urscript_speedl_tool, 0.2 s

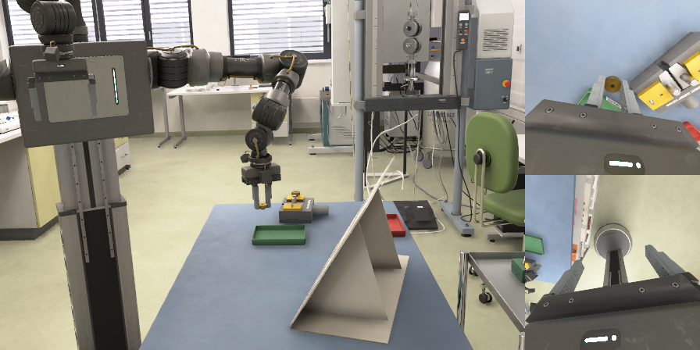R -455 149 1216, 0 100 0, -91 0 -42, 110. L -21 498 1569, 0 100 -1, 93 0 37, 26. Base. Camera 562, -1 25 97, 100 4 0

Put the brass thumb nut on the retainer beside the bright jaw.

speedl(in_tool([0.000, 0.000, 0.000, 0.00, 0.00, 0.00]), a=5) # right
rq_move(0) # right
speedl(in_tool([-0.024, 0.087, -0.078, 0.00, 0.00, -0.55]), a=5) # left
rq_move(252) # left
set_base([0.000, 0.000, 0.00])
